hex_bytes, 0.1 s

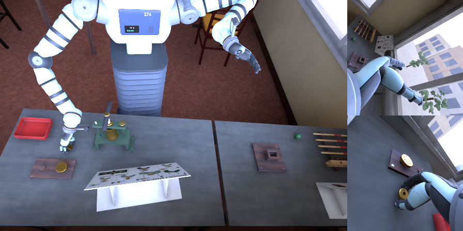R -424 1080 453, 0 100 0, -49 0 -87, 34, tips 12 16 104, 20 62 105, 5 63 105. L 340 477 567, -11 -17 -98, -92 -35 17, 81, tips 13 10 103, 18 -89 104, 3 -89 105. Base. Camera 1094, 11 83 54, 99 -13 0

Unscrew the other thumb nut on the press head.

7F8802789800800800932800800800800800800800800800800800800800800800000800800800800800800800800800800800800
